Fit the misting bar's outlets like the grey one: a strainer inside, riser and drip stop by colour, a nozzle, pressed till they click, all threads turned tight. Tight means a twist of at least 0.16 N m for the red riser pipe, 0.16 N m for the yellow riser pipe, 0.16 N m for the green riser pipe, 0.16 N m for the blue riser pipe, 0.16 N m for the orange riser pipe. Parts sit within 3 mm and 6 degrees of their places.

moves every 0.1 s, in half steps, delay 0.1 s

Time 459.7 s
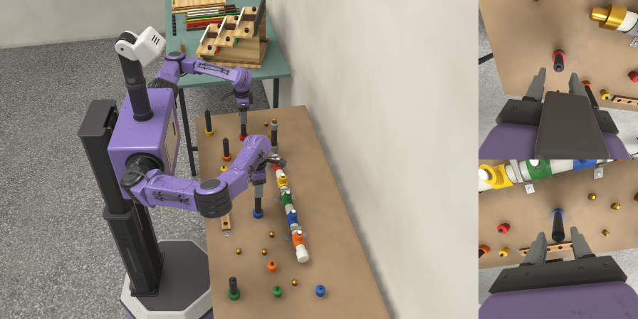C544 R505802519500600500514500401048e474725444 L491807633500600500514500401048e418757673

R500512500
hold
hold
R500500500502500499460
R500500500502500499460
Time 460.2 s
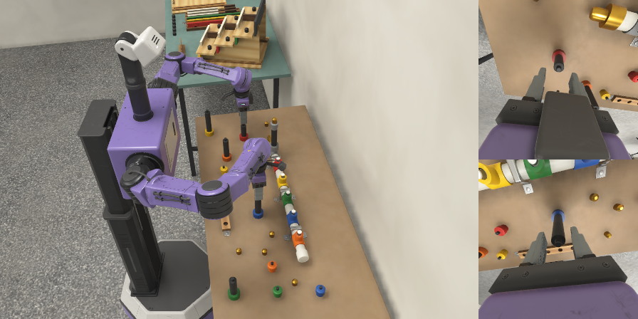C544 R505804519500600500514500401047e475726444 L491807633500600500514500401048e418757673

R499500498500500500467
hold
hold
R500500500
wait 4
R500482500
R503462497500496500500
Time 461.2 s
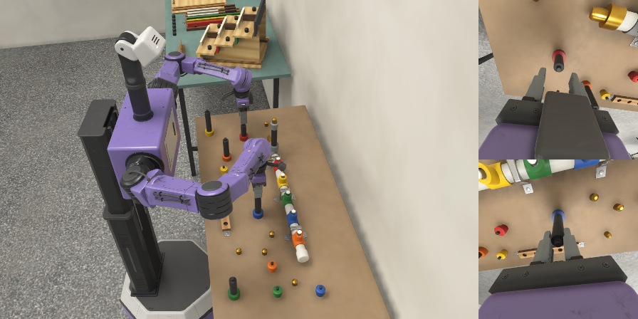C544 R505804518500600500514500401023e475726444 L491807633500600500514500401048e418757673

R516434492500476500500
R531416484500452500500
R556410469500418500500
R580410456500392500500
R596414448500372500500
